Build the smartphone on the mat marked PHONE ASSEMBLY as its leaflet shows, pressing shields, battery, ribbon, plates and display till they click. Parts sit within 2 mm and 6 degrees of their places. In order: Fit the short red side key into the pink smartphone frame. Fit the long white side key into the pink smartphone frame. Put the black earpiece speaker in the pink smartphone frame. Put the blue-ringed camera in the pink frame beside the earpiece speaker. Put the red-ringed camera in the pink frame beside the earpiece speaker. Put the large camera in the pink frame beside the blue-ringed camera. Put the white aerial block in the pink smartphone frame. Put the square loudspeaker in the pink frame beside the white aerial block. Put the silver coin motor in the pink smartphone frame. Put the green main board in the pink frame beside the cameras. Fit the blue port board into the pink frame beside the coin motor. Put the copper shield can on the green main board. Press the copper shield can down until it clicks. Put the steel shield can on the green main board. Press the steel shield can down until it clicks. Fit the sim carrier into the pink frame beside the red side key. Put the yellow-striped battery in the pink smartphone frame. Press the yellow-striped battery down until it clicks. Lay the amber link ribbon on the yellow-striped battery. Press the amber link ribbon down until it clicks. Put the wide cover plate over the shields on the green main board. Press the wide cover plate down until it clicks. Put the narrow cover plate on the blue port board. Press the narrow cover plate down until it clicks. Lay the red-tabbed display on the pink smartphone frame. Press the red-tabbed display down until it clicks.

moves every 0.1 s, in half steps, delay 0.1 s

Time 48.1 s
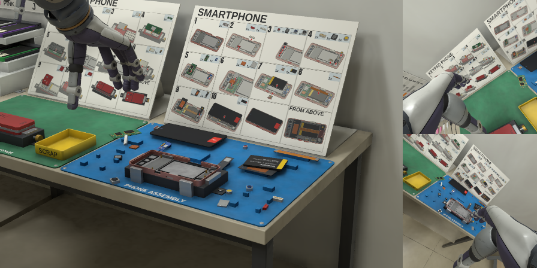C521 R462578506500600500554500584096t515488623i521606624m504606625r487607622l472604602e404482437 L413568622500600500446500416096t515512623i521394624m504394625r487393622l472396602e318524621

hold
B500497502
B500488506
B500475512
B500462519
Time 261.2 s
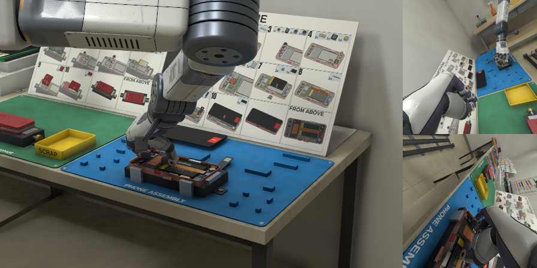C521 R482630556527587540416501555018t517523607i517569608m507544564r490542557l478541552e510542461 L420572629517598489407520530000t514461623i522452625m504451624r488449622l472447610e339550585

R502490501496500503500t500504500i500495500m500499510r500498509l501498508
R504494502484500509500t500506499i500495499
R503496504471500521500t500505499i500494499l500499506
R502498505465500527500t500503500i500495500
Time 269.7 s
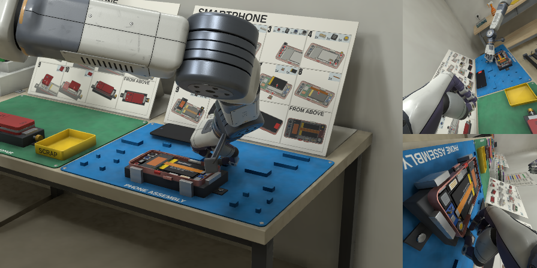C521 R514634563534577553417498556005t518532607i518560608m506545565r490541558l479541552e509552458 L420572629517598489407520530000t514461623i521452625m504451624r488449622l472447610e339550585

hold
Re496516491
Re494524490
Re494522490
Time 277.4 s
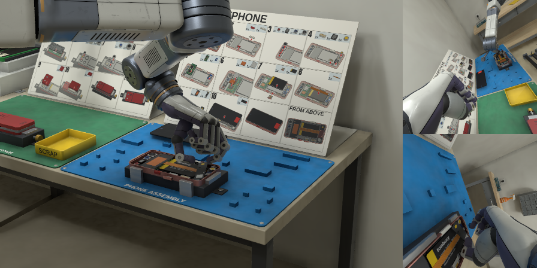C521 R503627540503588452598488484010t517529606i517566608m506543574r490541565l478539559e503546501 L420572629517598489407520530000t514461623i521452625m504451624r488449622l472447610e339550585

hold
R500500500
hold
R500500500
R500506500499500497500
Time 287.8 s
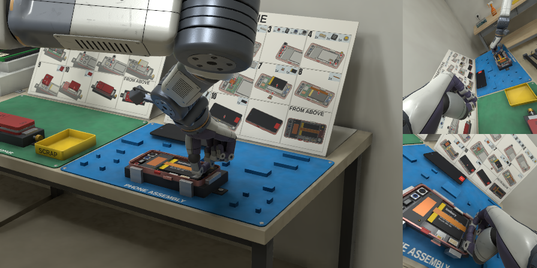C521 R505631540500600500554500584000t517540606i520551608m507544567r490542560l479540554e509541449 L420572629517598489407520530000t514461623i521452625m504451624r488449622l472447610e339550585

R502502501
R501500503
R503500504i500499499 Li501498500
Rt500503498i500497498r500500499
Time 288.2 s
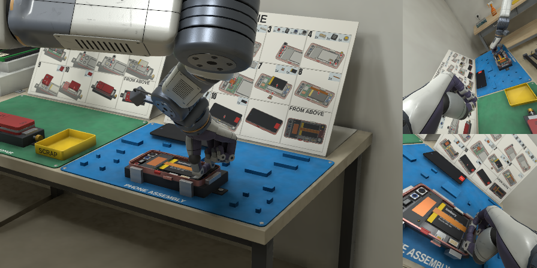C521 R506631540500600500555500584000t517540606i520551607m507544568r490542560l479540555e509541449 L420572629517598489407520530000t514461623i522452625m504451624r488449622l472447610e339550585

Rm500500499r500500498l500500499
R500496500t501504498m500500498l500500498
R500490500i501496498m500500498r500500498l500501498
R500484500m500500498
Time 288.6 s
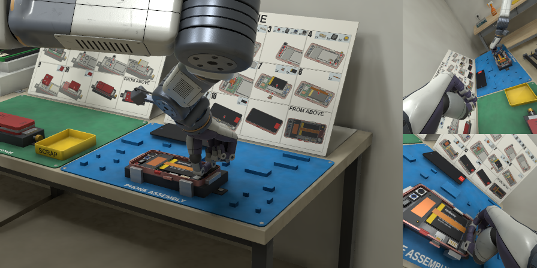C521 R506630540500600500554500584000t517540606i519551607m507544566r490542558l479541553e509541449 L420572629517598489407520530000t514461623i522452625m504451624r488449622l472447610e339550585

R500480500
Rt500502499i500498499
R500496500i500499499m500500501r500500501l500499501
Rm500500502
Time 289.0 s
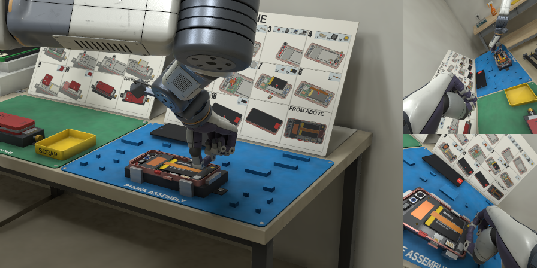C521 R506628540500600500554500584000t517540606i519551607m507544565r490542558l478541553e508540447 L420572629517598489407520530000t514461623i522452625m504451624r488449622l472447610e339550585

Rm500500502r500500502l500499502
R498502499m500500502
R498512499
R499522497
R499522497 Li500498500
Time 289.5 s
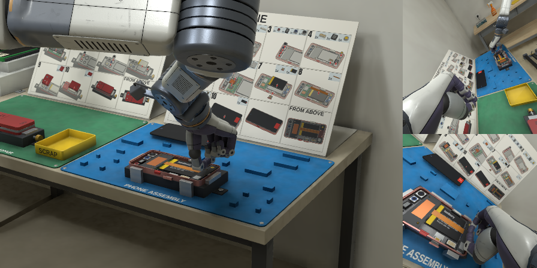C521 R506630540500600500554500584000t517540606i519551607m507544568r490542560l478540555e509541448 L420572629517598489407520530000t514461623i522452625m504451624r488449622l472447610e339550585

R501516498t500501499
R500512500
R500514500t501503499i501497499
R501518498t501504499m500500499r500500499l501501499
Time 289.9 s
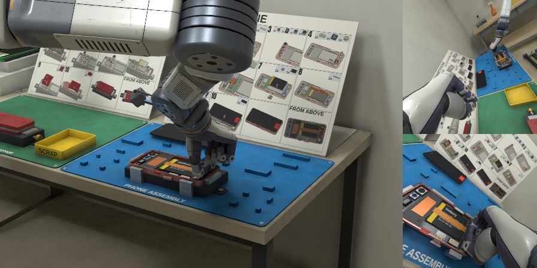C521 R506632540501600501554499584000t517539605i520550606m507544568r490542560l478540555e509541450 L420572628517598489407520530000t514461623i522452625m504451624r488449622l472447610e339549585

R499520497i500497500m500500498r500500498l501501498
R499520497l500501498
R499518497m500500498
R501510498r499501499
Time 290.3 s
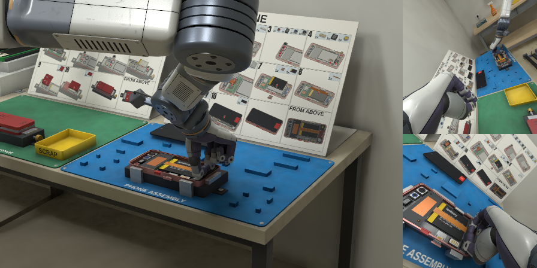C521 R505632540501600502554498584000t517540605i520550606m507544566r490542558l478541553e509541450 L419572628518598489407520530000t514461623i522452625m504451624r488449622l472447610e339550585

R502500496
R502492496
R501486498
R500480500
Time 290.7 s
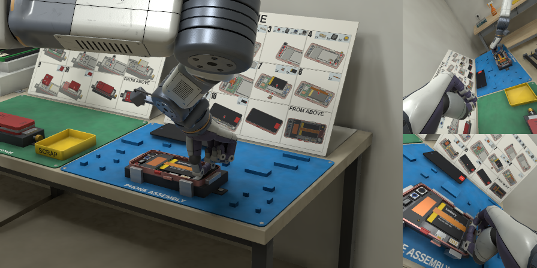C521 R506631540500600500554500584000t517540606i519550607m507544565r490543558l478541552e509541448 L420572629517598489407520529000t514461623i522452625m504451624r488449622l472447610e339550585

R500480500
hold
hold
R500500500
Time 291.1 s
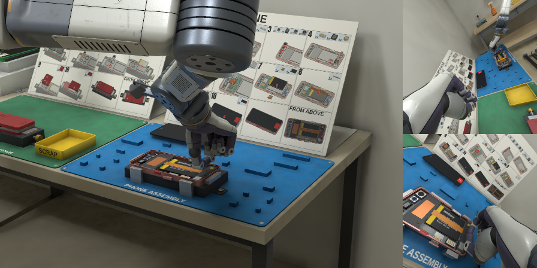C521 R506628540500600500554500584000t517540606i519550607m507544565r490543558l478541552e508540447 L420572629517598489407520530000t514461623i522452625m504451624r488449622l472447610e339549585

Rt500503499i500498499m500500501
R498498504t500502500i500499500r500499501l501499501
R497492523t500494507i498507508m500500502r500499502l501499502
R495488547t498475516i496528517m499500504r500498504l501499504
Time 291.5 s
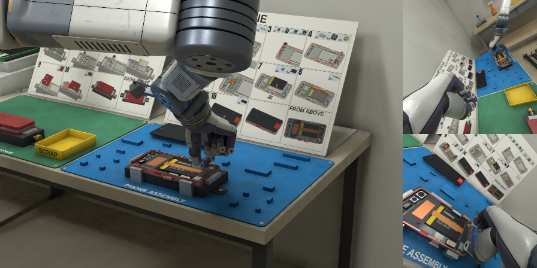C521 R505627541500600500554500584000t517538608i519552610m507544566r490542559l479541553e509540449 L420572628517598489407520530000t514461623i522452625m504451624r488449622l472447610e339550585

R491488575t499461517i495541516r500499507l500499503
R489490596t499466510i498533508m500500506
R487494604t499480502i500519500m500500505r500500504l500500502e506502603
R487496604i501507499m500500504e500498602
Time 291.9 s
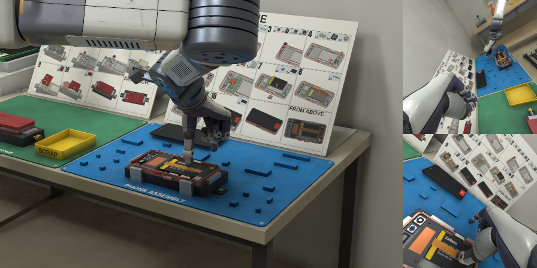C521 R503625563500600500554500584056t515498625i515595626m506544573r490540566l478540557e510542467 L420572629517598489407520530000t514461623i522452625m504451624r488449622l472447610e339550585

R488498603l500500502
R487500600
R487504600
R486508602l501500501
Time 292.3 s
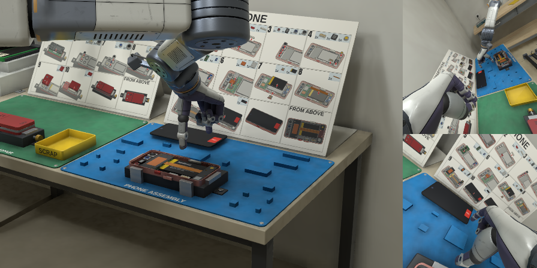C521 R500625582500600500554500584058t515497624i515597625m506544574r490540566l478540559e508543488 L420572629517598489407520530000t514461623i522452625m504451624r488449622l472447610e339549585

R486512602e466510597 Li500497500
R487516595e462510588
R491522572e465516570
R495528543
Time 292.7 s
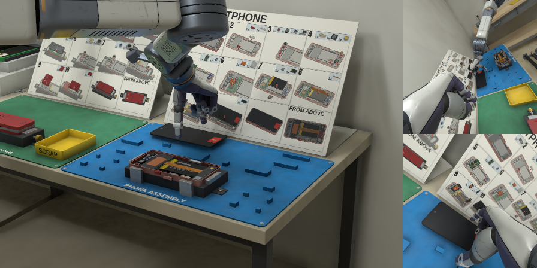C521 R498629602500600500554500584058t515497624i515597625m506544574r490540566l479540559e500546507 L420572629517598489407520530000t514461623i521452625m504451624r488449622l472447610e339549585

R499518518
R500506504
hold
hold
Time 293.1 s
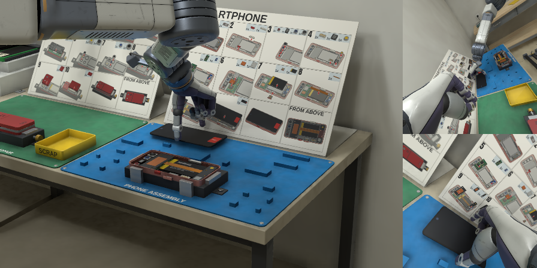C521 R497631604500600500554500584058t515497624i515597625m506544574r490540566l479540559e498548509 L420572629517598489407520530000t514461623i521452625m504451624r488449622l472447610e339549585

hold
hold
hold
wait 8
R497486485503490499500t500505500i500495500
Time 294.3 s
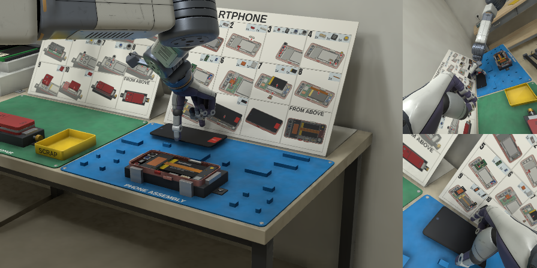C521 R497631604500600500554500584058t515497624i515597625m506544574r490540566l479540559e498548509 L420572629517598489407520530000t514461623i521452625m504451624r488449622l472447610e339549585

R495474468505480496500
R493474449507468495500t500505500i500495500
R490482433508458493500t500504498i500495495
R489488428509454491500t500505495i500495494
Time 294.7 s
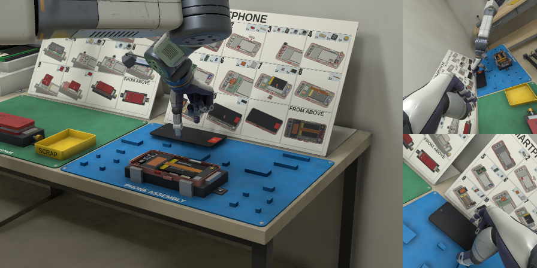C521 R496626595504600505534493594048t515503624i515589624m506544574r490540566l479540559e505545496 L420572629517598489407520530000t514461623i521452625m504451624r488449622l472447610e339550585

R488492430507454490500t500505493i500495492
R488494430507454490500t500504493i500496492e519484426
R488494430507454490500t500505491i500496492e516476429
R487496427507454488500t500506491i500496492
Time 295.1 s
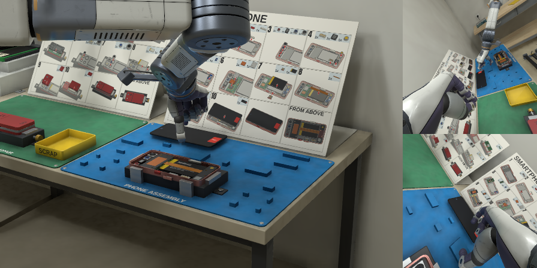C521 R493624578510598515495485599036t515511613i515581612m506544574r490540566l479540559e510541479 L420572629517598489407520529000t514461623i521452625m504451624r488449622l472447610e339550585

R489498428505454487500t501506492i501495494
R489500428503454486500t501505495i501495497
R489500433503456486500t501504497i501495499e502484442
R491500441503462486500t500504499i500495500e500486450 Le502498501
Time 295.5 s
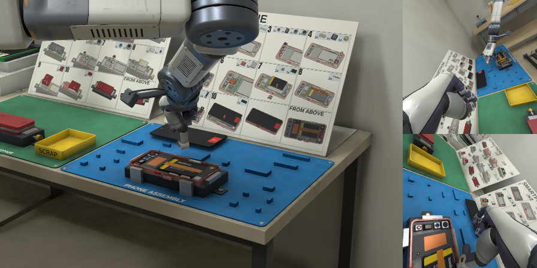C521 R491624563514596522462485591027t516518606i516575608m506544574r490540566l479540559e511537465 L420572629517598489407520530000t514461623i521452625m504451624r488449622l472447610e339550585

R493500451502468488500t500505500i500495500e498480465 Le498500499
R492500455501470489500i500495500e498478474 Le502500501
R492502455502472488500i501495500
R491502454500472487500t501502500i501495500
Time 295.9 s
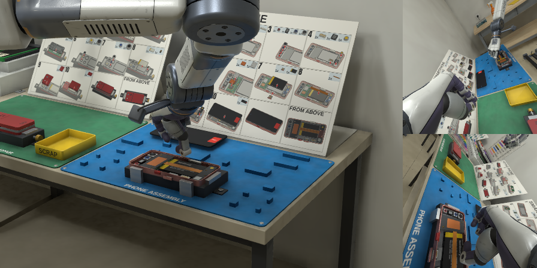C521 R490624554517595527444487582020t516522607i517569608m506544574r490540566l479540559e510534457 L420572629517598489407520530000t514461623i521452625m504451624r488449622l472447610e339550585

R490502451500470487500i501495500
R488500446501464485500t500503500i500495500
R489502435501460480500t500504500i500495500
R490500442501464482500t500504500i500495500
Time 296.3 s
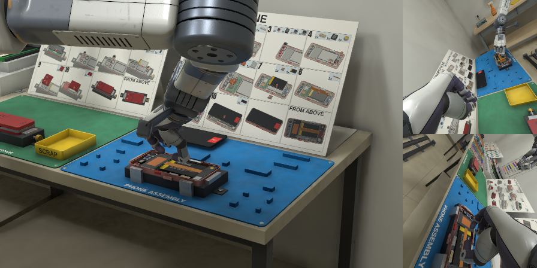C521 R488624542521592533424494565013t517525607i518563608m506544574r490540566l479540559e507539443 L420572629517598489407520530000t514461623i521452625m504451624r488449622l472447610e339550585

R494502456500472487500t501504500i501495500
R497516476499484490500t501504500i501495500
R500532491t500504500
R500534500t500504500i500498500
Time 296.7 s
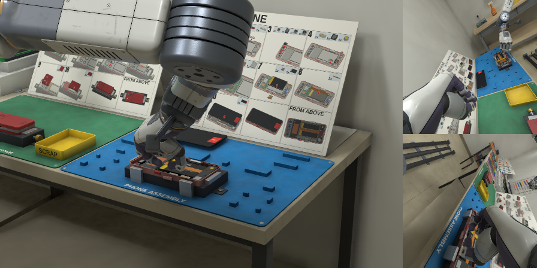C521 R487627536523590536416500554005t518530607i519558608m506544574r490540566l479540559e506541439 L420572628517598489407520530000t514461623i521452625m504451624r488449622l472447610e339550585

R502528501t500504500
R500516500t500504500
Rt500504500
Rt500500499i500498499
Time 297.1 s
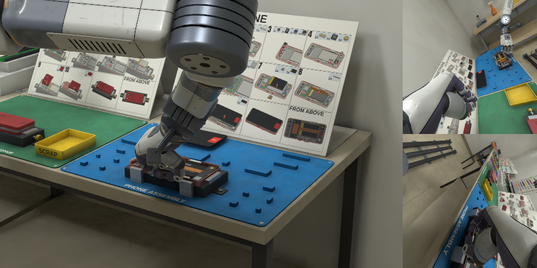C521 R487631536523591535416500555000t518535607i519557608m506544574r490540566l479540559e507540442 L420572629517598489407520530000t514461623i521452625m504451624r488449622l472447610e339550585

Rt501504497i501494497m500500498r500500498l500500499
Rt500500499i500499499m500500501r500500499l500499500
Rt501504498i501497498m500500499r500500498l500500499
Rt499500501i499503501m500500501r500500501l500500501
R499504502
